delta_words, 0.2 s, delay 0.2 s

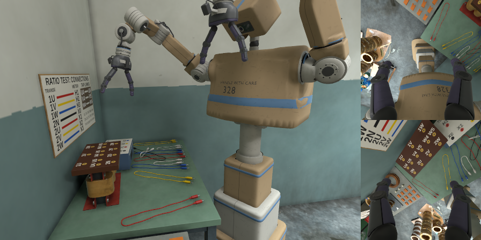R -265 71 844, -19 98 -8, 58 18 79, 126, tips 0 -74 146, 0 74 147. L 127 -40 628, 0 100 0, -71 0 70, 126, tips 0 75 146, 0 -74 147. Base. Camera 531, -1 23 97, 100 3 0

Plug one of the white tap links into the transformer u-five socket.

R left 64 down 50 away 28 tipaway 7 ccw 29 tipleft 9t500500500i500500500 L right 0 B500500500
